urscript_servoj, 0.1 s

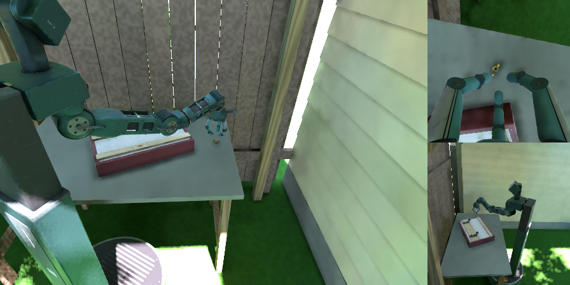R joints 23 63 43 23 -72 144, 682 -216 77, 0 0 -100, -98 -21 0, 36, tips 0 -26 153, 23 13 152, -23 13 152. Torso joints 546. Base. Camera -319 -678 819, 73 35 -59, 46 -89 5
servoj([0.4087, 1.0913, 0.7440, 0.4036, -1.2630, 2.5084])
rq_move(193)
set_thumb([0.000, -0.026, 0.153])
set_index([0.023, 0.013, 0.152])
set_middle([-0.023, 0.013, 0.152])
set_torso([0.546])
set_base([0.000, 0.000, 0.0000])

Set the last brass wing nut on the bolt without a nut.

servoj([0.4088, 1.0931, 0.7511, 0.4024, -1.2712, 2.5121])
set_thumb([0.000, -0.026, 0.152])
set_middle([-0.023, 0.014, 0.152])
set_torso([0.535])
set_base([0.000, 0.000, 0.0003])
